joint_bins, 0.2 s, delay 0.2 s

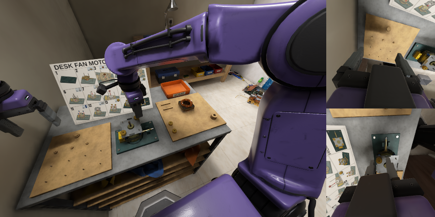R joints 161 3 35 96 10 -83 147, 447 -51 144, -1 -1 -100, -100 -10 1, 31. L joints 170 13 6 97 12 -89 34, 478 270 177, 0 0 -100, 0 -100 0, 94. Torso joints 610. Base. Head -23 46. Camera 124 -31 477, 64 -27 -72, -39 -92 0

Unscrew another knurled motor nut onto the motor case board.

128 127 127 130 127 133 127 85 128 128 128 128 128 128 128 255 128 128 128 128 128 128
